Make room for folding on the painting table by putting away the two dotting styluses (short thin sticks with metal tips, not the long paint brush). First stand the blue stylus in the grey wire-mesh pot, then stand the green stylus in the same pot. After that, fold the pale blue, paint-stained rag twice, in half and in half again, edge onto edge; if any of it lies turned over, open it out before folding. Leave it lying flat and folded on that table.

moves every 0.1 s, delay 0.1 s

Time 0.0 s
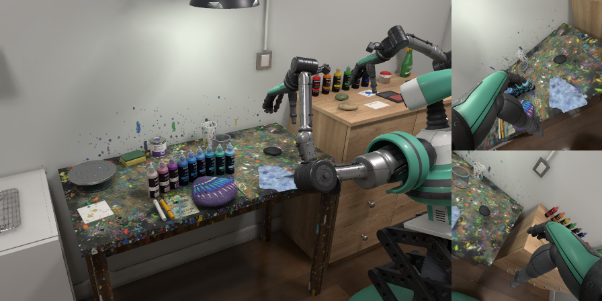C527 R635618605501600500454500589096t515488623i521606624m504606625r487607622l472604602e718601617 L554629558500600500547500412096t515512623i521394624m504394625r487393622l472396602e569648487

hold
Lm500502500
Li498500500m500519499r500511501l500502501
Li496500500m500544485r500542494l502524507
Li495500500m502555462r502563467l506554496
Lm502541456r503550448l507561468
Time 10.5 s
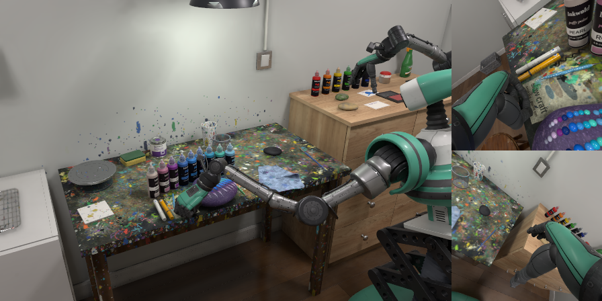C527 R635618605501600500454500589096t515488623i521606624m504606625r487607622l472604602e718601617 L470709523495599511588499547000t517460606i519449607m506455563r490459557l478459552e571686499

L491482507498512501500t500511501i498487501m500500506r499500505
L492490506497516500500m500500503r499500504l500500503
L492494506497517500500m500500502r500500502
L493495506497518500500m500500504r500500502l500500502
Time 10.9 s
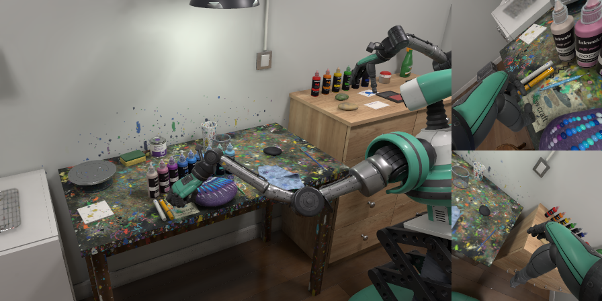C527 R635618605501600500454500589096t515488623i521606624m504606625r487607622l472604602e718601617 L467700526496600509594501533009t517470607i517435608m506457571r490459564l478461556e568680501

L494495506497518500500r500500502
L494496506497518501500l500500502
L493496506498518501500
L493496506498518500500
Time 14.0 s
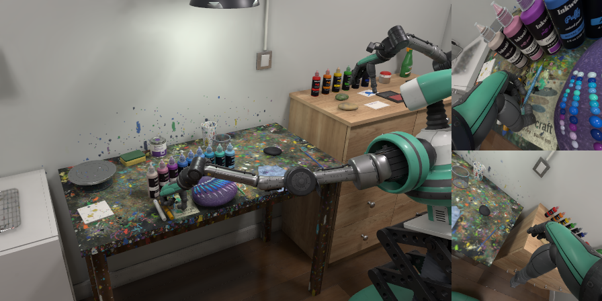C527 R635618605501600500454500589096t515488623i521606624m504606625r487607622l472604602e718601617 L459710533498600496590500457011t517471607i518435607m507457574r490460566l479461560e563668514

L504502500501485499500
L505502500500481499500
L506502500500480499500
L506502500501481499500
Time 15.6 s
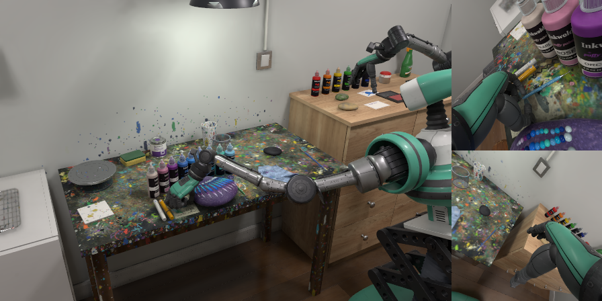C527 R635618605501600500454500589096t515488623i521606624m504606625r487607622l472604602e718601617 L464710535500600501591500541010t517471606i518435607m507457574r490460566l479461560e565676514

Lt500500501
L500501501t500499500
hold
hold
hold
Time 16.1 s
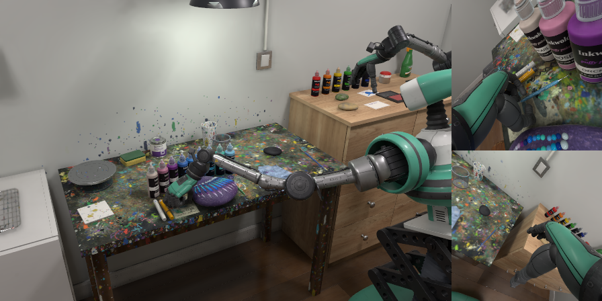C527 R635618605501600500454500589096t515488623i521606624m504606625r487607622l472604602e718601617 L462710535500600500591500541011t518472607i518435607m507457574r490460566l479461560e565675516

L500502500
L500503500i499498502
hold
L500504500
hold
hold
Lt500501500i499497502
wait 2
Lt500495500i500504501
hold
L500503501i501505500
Li501505500
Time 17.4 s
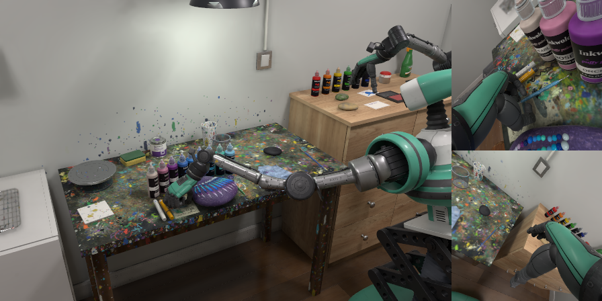C527 R635618605500600500454500589096t515488623i521606624m504606625r487607622l472604602e718601617 L462710535499600501591501541007t518469606i518437607m507457574r490460566l479461560e565675516

L501502501t500499500
Lt500498500i500504501
Lt500498500i500504501
Lt500497500i500504501
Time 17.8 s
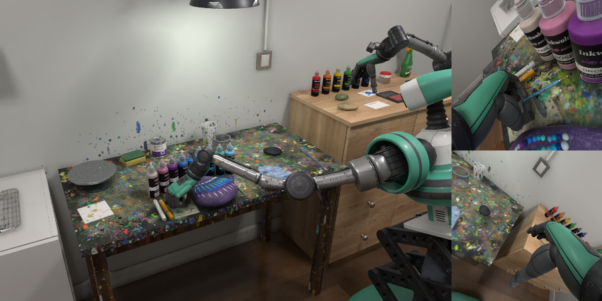C527 R635618605501600500454500589096t515488623i521606624m504606625r487607622l472604602e718601617 L462710535499600500591500541002t518466606i519442607m507457574r490460566l479461560e565675516

Lt500497500i500504500
Lt500497500i501505500
Lt500500499i500501499
Lt500498498i500503498m500500498r500500498l500500498
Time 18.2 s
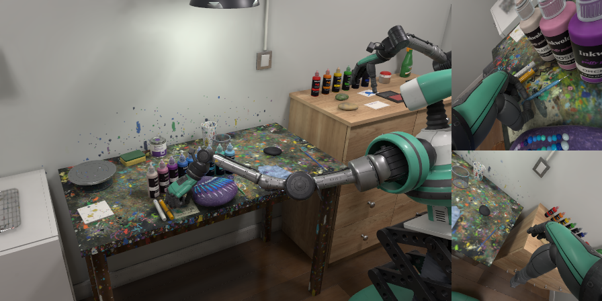C527 R635618605501600500454500589096t515488623i521606624m504606625r487607622l472604602e718601617 L462710535499600500591500541000t518464607i519446608m507457574r490460566l479461560e565675516

Lm500500497r500500497
Lt501496498i501504499m500500497l500500497
Lt501495498m500500497r500500497
Li501505498m500500497r500500497l501499498
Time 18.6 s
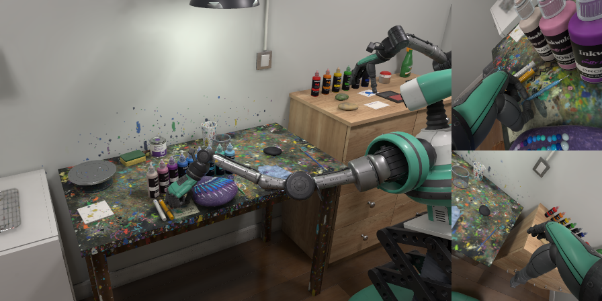C527 R635618605501600500454500589096t515488623i521606624m504606625r487607622l472604602e718601617 L462710535500600500591500541000t518464606i519446607m507456572r490460564l479461557e565675516

Lt501494498m500500497r500500497l501499498
L500502501i501506497m500500497r500500497l501499498
Lm500500497l500500498
Lm500500497r500499497l500500498
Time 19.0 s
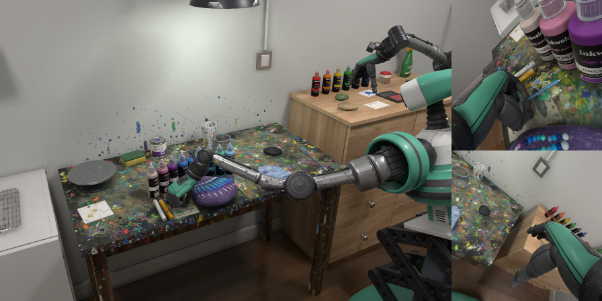C527 R635618605501600500454500589096t515488623i521606624m504606625r487607622l472604602e718601617 L462710535500600501591500541000t518463606i519446607m507456568r490460561l479460555e565675516

hold
Lm500500497r500499498l500499498
hold
L500498501m500499498r500499498
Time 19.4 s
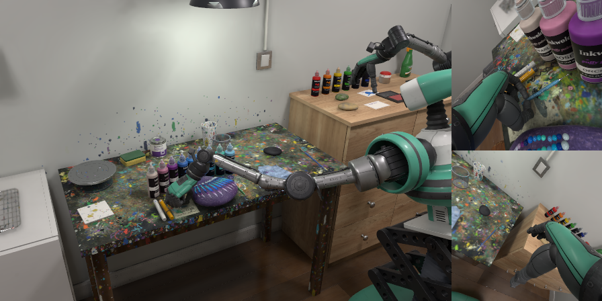C527 R635618605500600500454500589096t515488623i521606624m504606625r487607622l472604602e718601617 L462710535500600500591500541000t518463606i519446608m507456565r490459558l479460552e565675516

L500491501
L501479500
L503469498t500495497r499498499l500499499
L506461495
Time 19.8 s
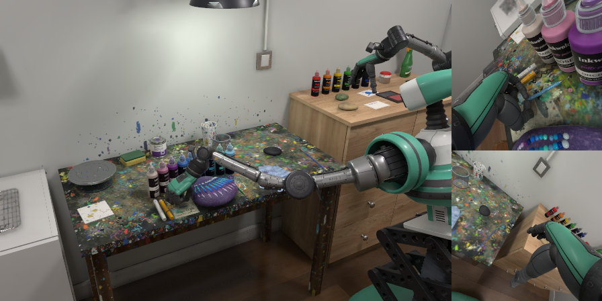C527 R635618605501600500454500589096t515488623i521606624m504606625r487607622l472604602e718601617 L462706536500600500591500541000t518463606i520446608m507455563r490458556l478459551e564674517

L510454493
L513452494498501501500
L513455496496504502500
L511462501494507504500
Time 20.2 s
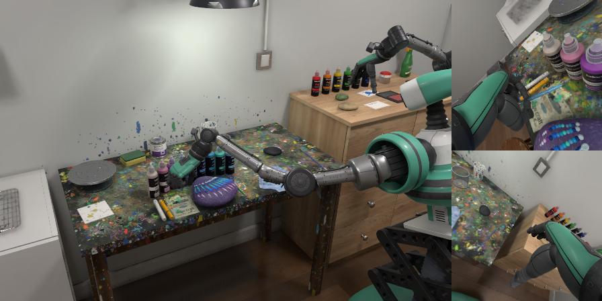C527 R635618605501600500454500589096t515488623i521606624m504606625r487607622l472604602e718601617 L466687533499600499591501541000t518463606i520446608m507455563r490457556l478458551e563670513

L508469506491510507500
L505474510489512508500
L504474511488512509500
L505471513489512510500
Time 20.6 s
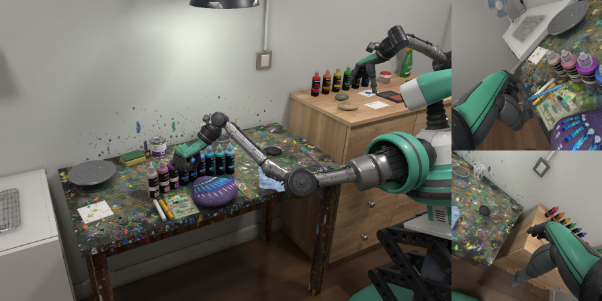C527 R635618605501600500454500589096t515488623i521606624m504606625r487607622l472604602e718601617 L469672535489599487595514527000t518463606i520446608m507455563r490457556l478458551e563668510

L505468514491513510500
L505464515492513510500
L506460517493513511500e500492495
L507458521494514512500
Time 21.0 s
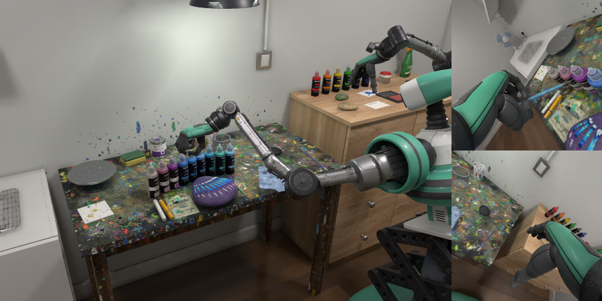C527 R635618605501600500454500589096t515488623i521606624m504606625r487607622l472604602e718601617 L471658541471593476595531505000t518463606i520446608m507455563r490457556l478458551e563667508

L508458526495515512500
L509463533495515511500
L510470539494514510500
L511480544491514508500
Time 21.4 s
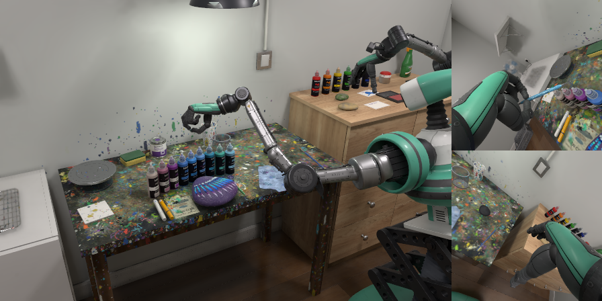C527 R635618605501600500454500589096t515488623i521606624m504606625r487607622l472604602e718601617 L473640552450584477587546482000t518463606i520446608m507455563r490457556l478458551e563664510

L511489546489514507500
L511496546487512507500
L511500545486511507500
L510501545486510506500
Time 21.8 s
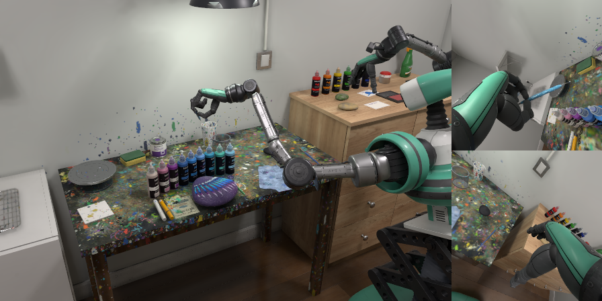C527 R635618605501600500454500589096t515488623i521606624m504606625r487607622l472604602e718601617 L477634572437573475575550457000t518463606i520446608m507455563r490457556l478458551e562664519

L510501544485510506500
L511502544484509506500
L510504544484508506500
L510507543484507506500
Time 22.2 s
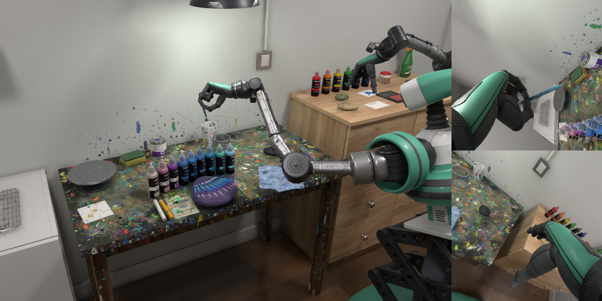C527 R635618605501600500454500589096t515488623i521606624m504606625r487607622l472604602e718601617 L481634591427561469563543436000t518463606i520446608m507455563r490457556l478458551e563664530

L510510542483507505500t501496498
L510514539482506504500
L509518537482505504500
L508522534482505504500
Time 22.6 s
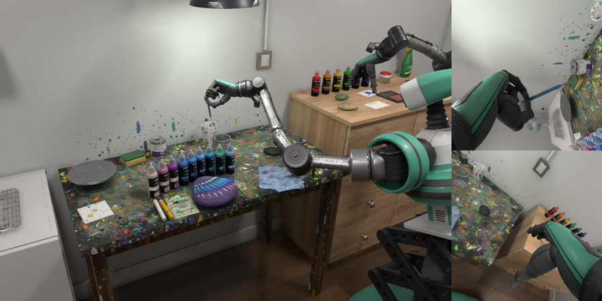C527 R635618605501600500454500589096t515488623i521606624m504606625r487607622l472604602e718601617 L485638609420547462554528421000t518463606i520446608m507455563r490457556l478458551e566663542

L507523531482504503500
L506523527483503502500
L506520524485503502500
L504514516490502501500
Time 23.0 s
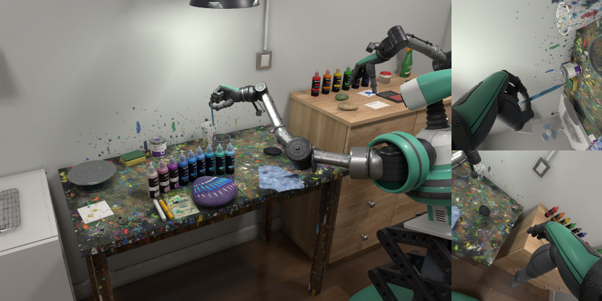C527 R635618605501600500454500589096t515488623i521606624m504606625r487607622l472604602e718601617 L487648623416532456548507413000t518463606i520447608m507455563r490457556l478458551e571663552

L502506507
hold
hold
hold
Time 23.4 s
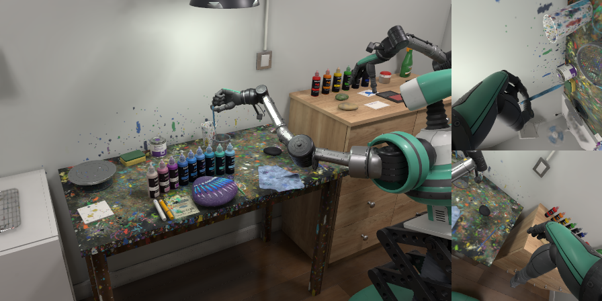C527 R635618605501600500454500589096t515488623i521606624m504606625r487607622l472604602e718601617 L488651627415527455547500412000t518463606i520447608m507455563r490457556l478458551e573663556

L501511500501500499500
L502522501501500498500
L503528501502500497500e498510494
L503530501502500496500
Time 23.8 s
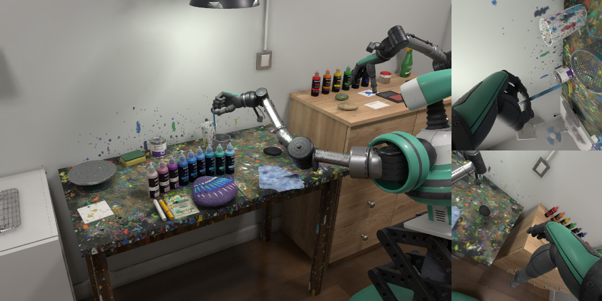C527 R635618605501600500454500589096t515488623i521606624m504606625r487607622l472604602e718601617 L489656628415529455547500412000t518463606i520447608m507455563r490457556l478458551e573665555

L503532501502500495500
L504533502503501495500
L504531502503501496500
L503528501502500497500
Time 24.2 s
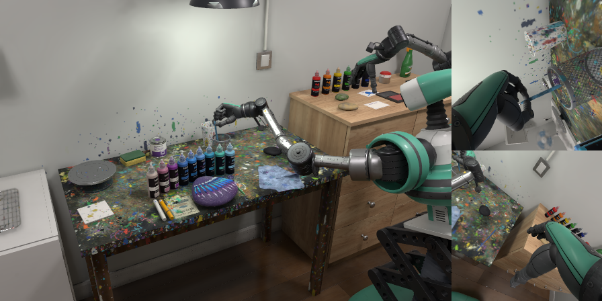C527 R635618605501600500454500589096t515488623i521606624m504606625r487607622l472604602e718601617 L490670629417536457546500411000t518463606i520447608m507455563r490457556l478458551e573670553

L502521501501500497500
L502516501501500497500
L502508501
hold
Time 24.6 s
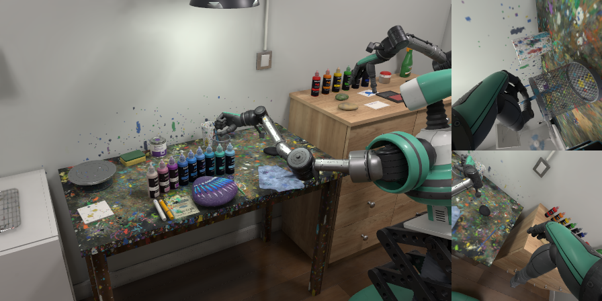C527 R635618605501600500454500589096t515488623i521606624m504606625r487607622l472604602e718601617 L491681629419540458546500411000t518463606i520447608m507455563r490457556l478458551e573674552

hold
hold
Lt500498499i500503498
Lt500499500i500501500
Lt500501500i500499500
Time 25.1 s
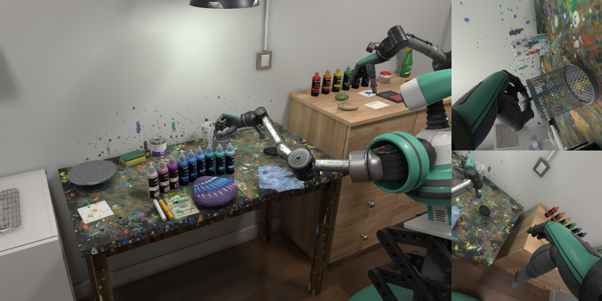C527 R635618605501600500454500589096t515488623i521606624m504606625r487607622l472604602e718601617 L492681629419541458546500411000t518463606i519447608m507455563r490457556l478458551e573674552

Lt500502500i500498500
Lt500503500i500497500
Lt500504500i500494500m500500502r500501501l500501501
Lt500508502i499490500m500501506r500501502
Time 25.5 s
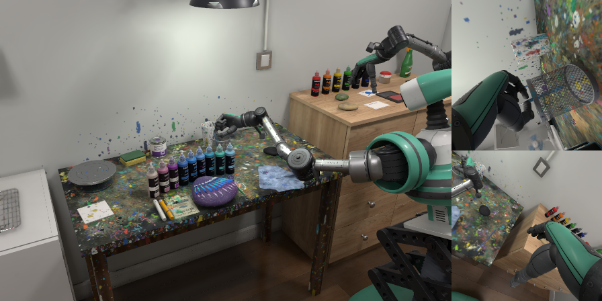C527 R635618605501600500454500589096t515488623i521606624m504606625r487607622l472604602e718601617 L492681629419541458546500411000t518465606i519445608m507455563r490457556l478458551e573674552

Lt500506501r500502506l501502505
Lt500503500m500500506r500501504l501501504
Li499498500m500500506r500501506l501501506
Lr500501505
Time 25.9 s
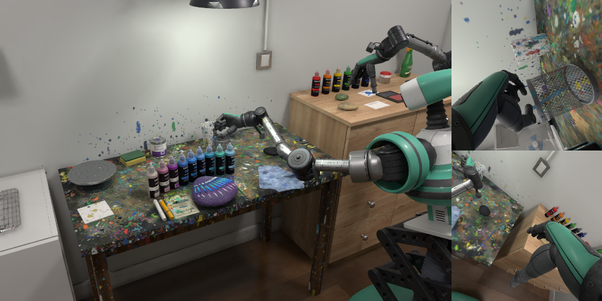C527 R635618605501600500454500589096t515488623i521606624m504606625r487607622l472604602e718601617 L492681629419541458546500411011t518472607i518435608m507456569r490459560l478460555e573674552

Ll501501503
hold
Lr500500501l500500501
Ll500500501
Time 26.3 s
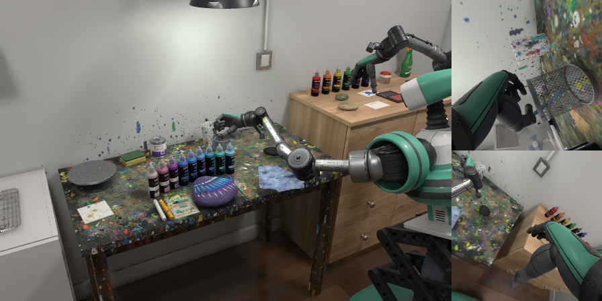C527 R635618605501600500454500589096t515488623i521606624m504606625r487607622l472604602e718601617 L492681629419541458546500411011t518472606i518434608m507456574r490460565l479461559e573674552

hold
hold
R501497499 L500497499
R501491498e495500504 L500489499501500501500e504493501
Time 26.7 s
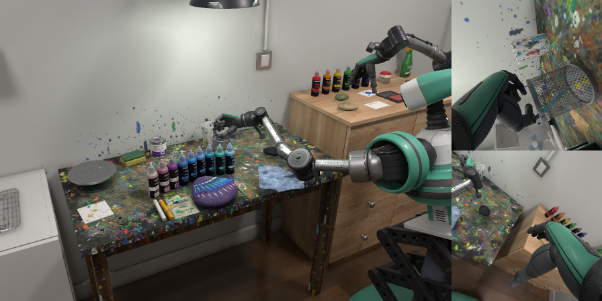C527 R635618605501600500454500589096t515488623i521606624m504606625r487607622l472604602e718601617 L492681629419541458546500411011t518472606i518434608m507456574r490460566l479461560e573674552

R501484497501500500500e491497506 L500480499e509484502
R502477496e492490503 L501473498e512475504
R502474497e493488501 L502472498e513472505
R501474499500500500500e494486499 L501473499e513470505
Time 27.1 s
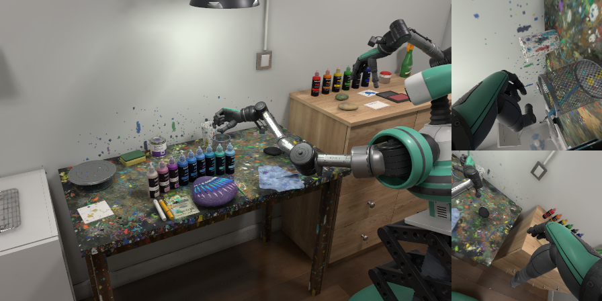C527 R636611604500600501454499589096t515488623i521606624m504606625r487607622l472604602e715599618 L491673629419540458546501411011t518472606i518434608m507456574r490460566l479461560e576668553

R500477501e496486498 L500476500500500500500e512469504
R500479501e498486498 L500479501e512470504
R500480500e498486498 L500481501e512470504
R500481500e498486498 L500482500e512469504
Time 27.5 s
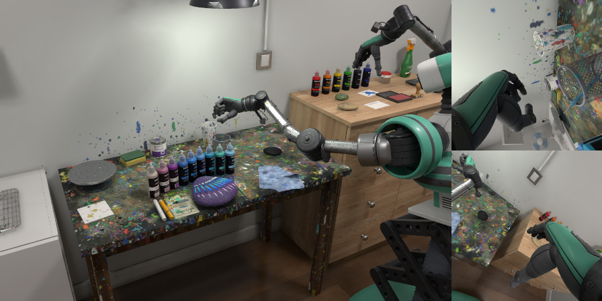C527 R636600604500600501454499589096t515488623i521606624m504606625r487607622l472604602e713592617 L492662629419541458546501411011t518472606i518434608m507456574r490460566l479461560e582654555

R499482500e499486498 L500481500e513467505
R499482500e500486498 L500482500e514465506
R500482501e500485497 L500482500e515461508
R500481502e501484497 L501477500e514458507
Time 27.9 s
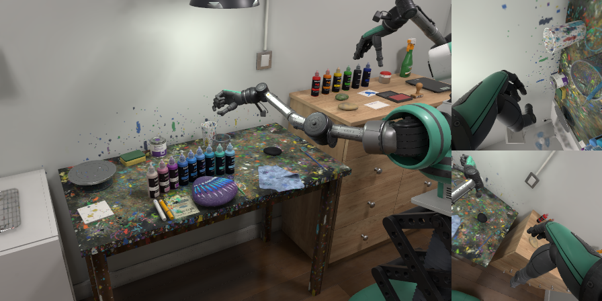C527 R636592604500600501454499589096t515488623i521606624m504606625r487607622l472604602e712586615 L491654629419541458546501411011t518472606i518434608m507456574r490460566l479461560e587640557

R499484502e501485497 L502473499501500501500e511462503
R499490502499500500500e502488499 L501477498e512463504
R499497502 L500489498e508478503
Le503495500
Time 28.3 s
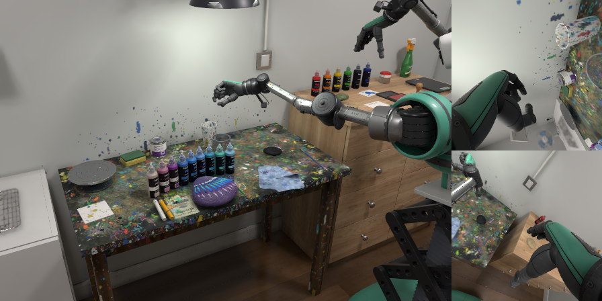C527 R635585604500600501454500589096t515488623i521606624m504606625r487607622l472604602e713579614 L492644628418540458546502411011t518472606i518434608m507456574r490460566l479461560e593622560

R499501501
hold
hold
L504503492506494500500
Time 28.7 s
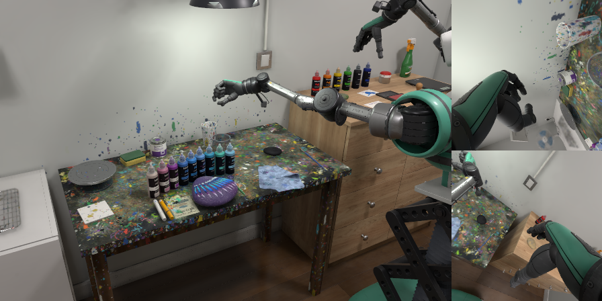C527 R635586605501600500454500589096t515488623i521606624m504606625r487607622l472604602e713579614 L492644628419540458546502411011t518472606i518434608m507456574r490460566l479461560e594621560

L507510484511488500500
L507514479512486500500
L506512479512486500500
R501499500 L507512479512485500500
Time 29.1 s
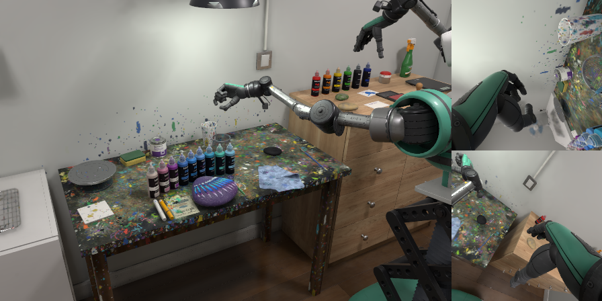C527 R635585605500600500454500589096t515488623i521606624m504606625r487607622l472604602e713579614 L494648623424546453558513420011t518472606i518434608m507456574r490460566l479461560e590631554

L508511480511485500500
L508510479511486499500
L507510479512486499500
L507511479512485500500
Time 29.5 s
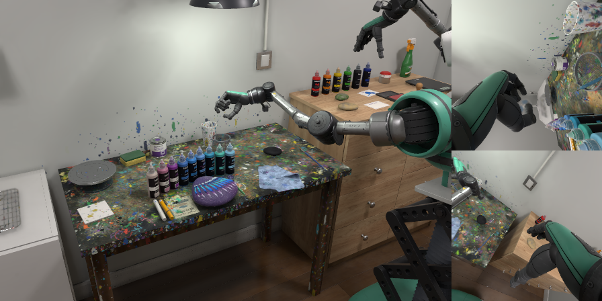C527 R635585605500600500454500589096t515488623i521606624m504606625r487607622l472604602e713579614 L498654614435555447573526437011t518472606i518434608m507456574r490460566l479461560e588639550

L507510478511485500500
L508509478511486499500
L508509478512486499500
L508509478511485500500
